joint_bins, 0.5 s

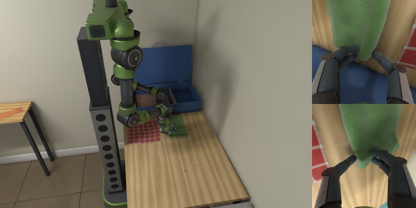R joints -35 -11 89 8 -89 35, 355 -51 819, 44 0 -90, 90 0 44, 35, tips 0 -27 145, 12 25 147, -12 25 147. L joints -20 -16 93 5 -90 20, 356 132 819, 45 0 -90, -90 0 -45, 35, tips 0 27 145, 12 -25 147, -12 -25 147. Torso joints 792. Base. Camera 64 -1236 1963, 12 80 -59, 99 -16 -1

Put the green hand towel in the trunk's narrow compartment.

131 131 131 131 113 126 100 128 126 128 128 129 128 128 129 128 132 131 131 131 112 124 100 128 130 128 128 127 128 128 127 128 128 128 128 128
